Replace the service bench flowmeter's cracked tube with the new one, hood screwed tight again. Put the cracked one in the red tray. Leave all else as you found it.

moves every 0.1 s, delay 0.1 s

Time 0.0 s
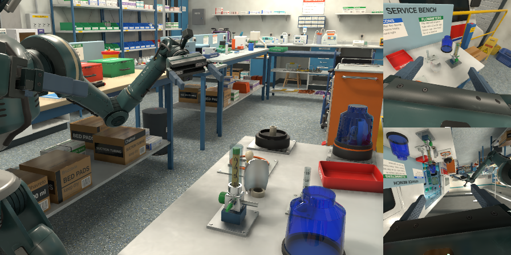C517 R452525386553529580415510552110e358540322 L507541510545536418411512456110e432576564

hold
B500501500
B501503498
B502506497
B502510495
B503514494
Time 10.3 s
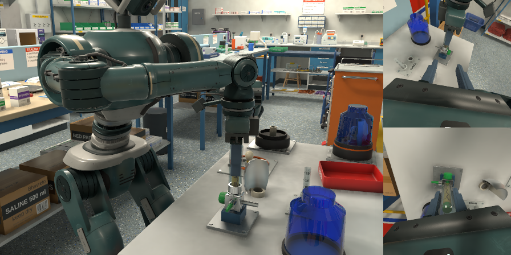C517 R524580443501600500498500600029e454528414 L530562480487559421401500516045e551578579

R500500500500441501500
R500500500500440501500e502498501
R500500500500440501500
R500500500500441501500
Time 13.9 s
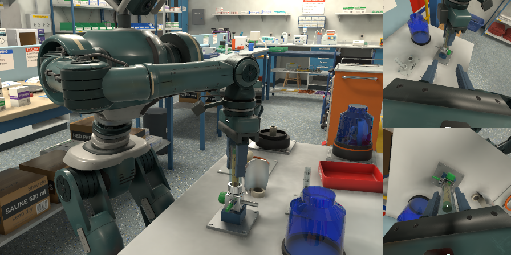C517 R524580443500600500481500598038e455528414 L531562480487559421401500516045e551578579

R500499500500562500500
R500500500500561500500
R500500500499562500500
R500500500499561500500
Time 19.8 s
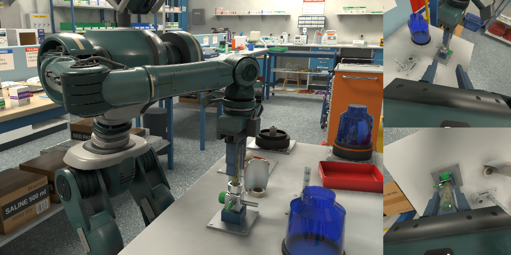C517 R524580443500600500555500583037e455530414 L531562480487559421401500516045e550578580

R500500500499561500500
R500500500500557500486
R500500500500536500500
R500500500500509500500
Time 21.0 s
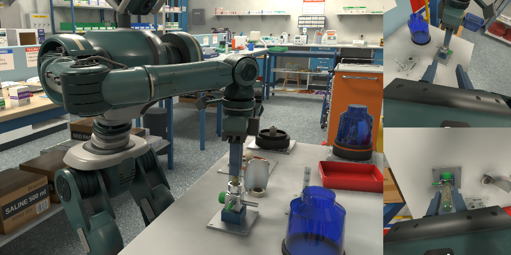C517 R524580443500600500513500599029e455530414 L531562480487559421401500516045e551578579

R499499500501440501500
R499499500500439500500
R500499500501439501500e499496500
R500499500501439501500
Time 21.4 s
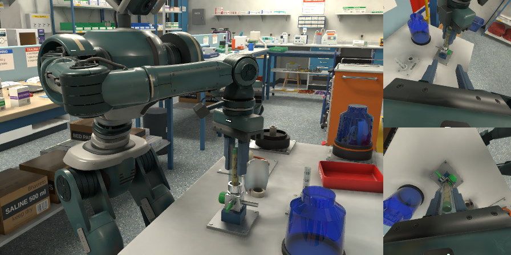C517 R524580443500600500432500573029e455530414 L531562480487559421401500516045e551578579

R500498500501439501500
R499498500501439501500
R499498500501439501500
R499498500501439501500
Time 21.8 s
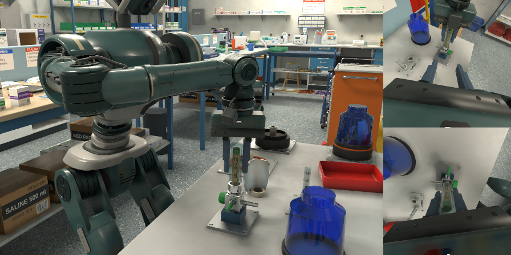C517 R524580443501600500400501495029e455529414 L531562479487559421401500516045e551578579

R499498500501440501500
R499498500501439501500
R499498500501439501500
R499498500500439501500
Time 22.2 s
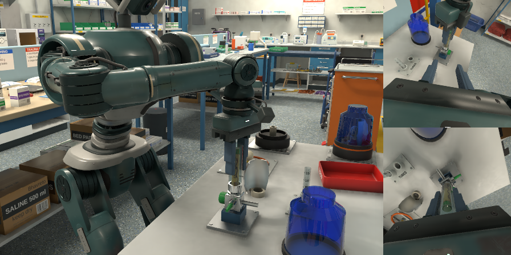C517 R524580443501600500440501420029e455530414 L531562480487559421401500516045e551578579

R499498500500440501500
R499498500500442501500
R499498500500464501500
R499498500500486501500
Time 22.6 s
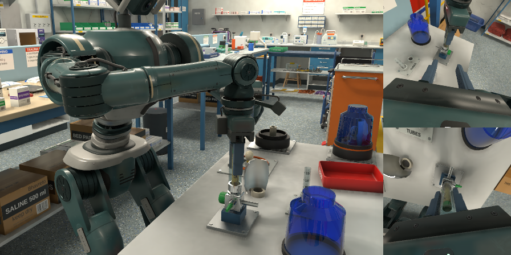C517 R524580443501600500521500402029e454530414 L531562479487559421401500516045e551578579

hold
hold
R500500500500500500500
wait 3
R499499500500499501510
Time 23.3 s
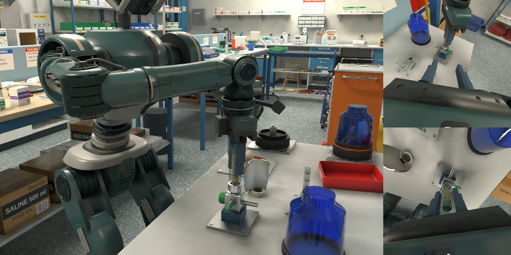C517 R524580443501600500523500403029e455531414 L531562480487559421401500516045e551578579

R499498500500503501509
R499498500500524501500
R500500500500547501500
R500501500500559500500
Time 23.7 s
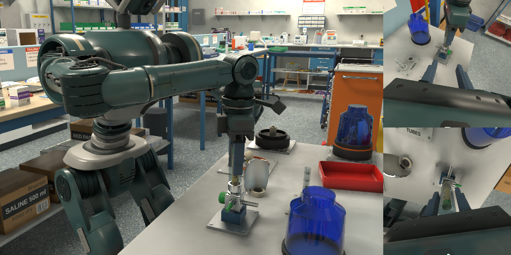C517 R524579443500600500501500400038e455530414 L530562480487559421401500516045e551578579

R500500500499561500500
R500500500499562500500
R500500500500562500500
R500501500500562500500
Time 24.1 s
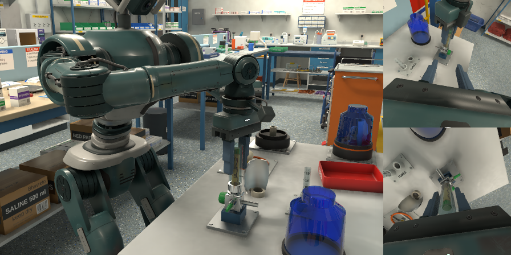C517 R524579443500600500423500436038e455530414 L531562480487559421401500516045e551578579

R500500500500561500500
R500500500499562500500
R500500500499562500500
R500500500499562500500
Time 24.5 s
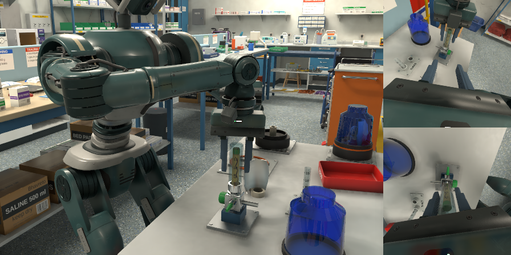C517 R524580443500600500402500519038e455531414 L531562480487559421401500516045e551578579

R500500500500562500500
R500500500500561500500e500497499
R500500500499563500500
R500500500499562500500
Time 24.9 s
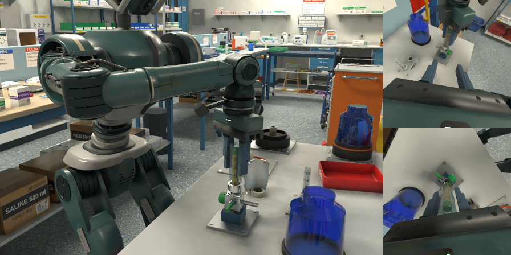C517 R524580443500600500454499589038e455531414 L531562480487559421401500516045e551578579

R500501500499561500500
R500501500499562500500
R500500500499563500500
R500500500500563500500
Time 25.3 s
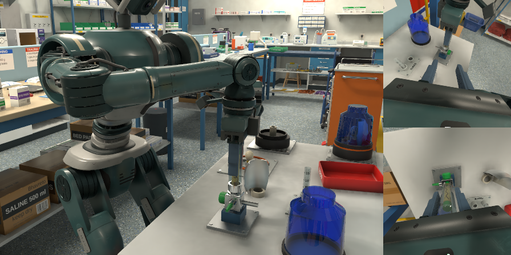C517 R524580443500600500539500592038e455531414 L531562480487559421401500516045e551578579

R500500500500558500486
R500500500500537500500
R500500500499509500500
R500500500500476500500
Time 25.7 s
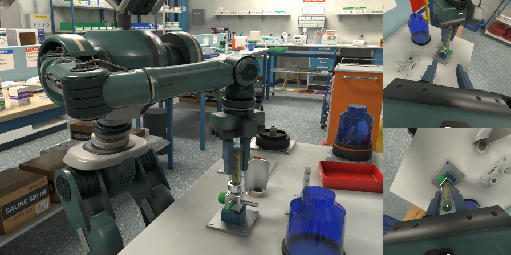C517 R524580443500600501587500548029e455531414 L531562480487559421401500516045e551578580

R500500500500452500500
R500499500500440500493
R500499500500439500500
R500499500500439500500
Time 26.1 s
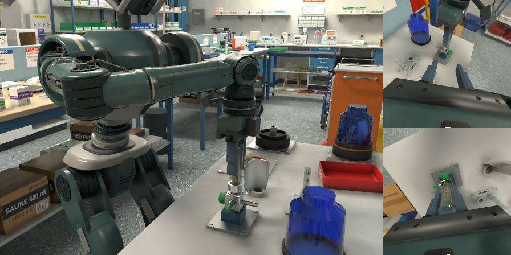C517 R524580443500600500538500592029e455531414 L531562480487559421401500516045e551578580

R500499500500438500500
R500499500501438500500
R500499500501438500500
R499499500501438500500e499497499
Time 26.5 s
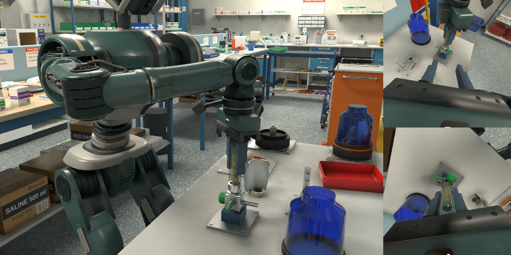C517 R524580443500600500453500588029e455531414 L531562480487559421401500516045e551578579

R499498500501438500500
R499498500501438501500
R500498500501439501500
R499498500501439501500
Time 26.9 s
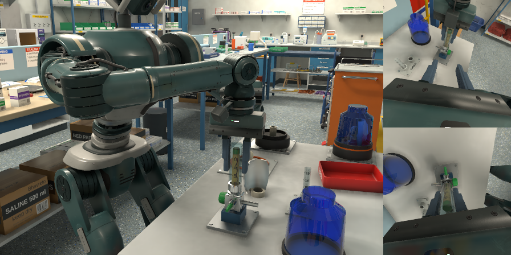C517 R524580443501600500402501519029e455531414 L531562480487559421401500516045e551578580

R499498500501439501500
R499498500501438501500
R499498500501439501500
R499497500501439501500
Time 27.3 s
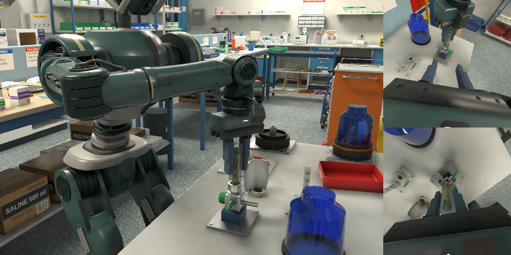C517 R524580443501600500423501436029e455531414 L531562480487559421401500516045e551578579

R499497500501438502500
R500499500500438501500
R499501500500443501500
R499500500500463500500
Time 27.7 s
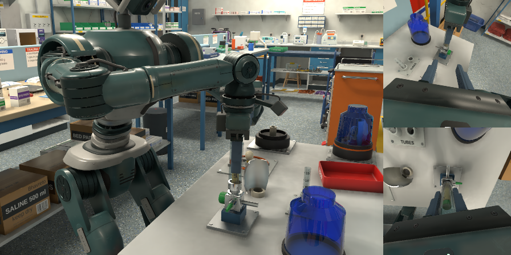C517 R525579443500600500501500400029e455531414 L531562480487559421401500516045e551578579

R499500500500485500500
hold
hold
R499496500
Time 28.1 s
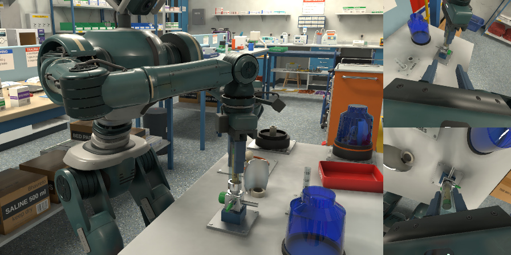C517 R524579443501600500523500403029e455531414 L531562480487559421401500516045e551578579

R499489500
R499478500e501484501
R500468501e503482502
R501457500e503480503
